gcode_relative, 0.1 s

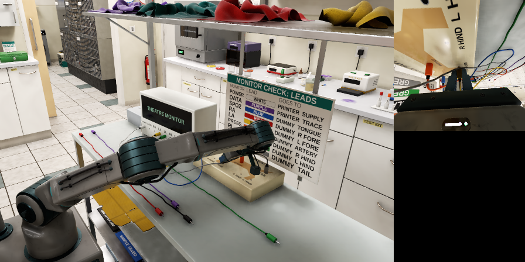R 618 -173 936, 8 72 -69, -99 11 0, 12. Base. Camera -20 -827 1437, 56 72 -40, 79 -61 1

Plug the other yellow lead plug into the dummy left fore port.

G91 G1 X0.5 Y0.7 Z-2.8 A0.0 B0.0 C0.0 S0.0
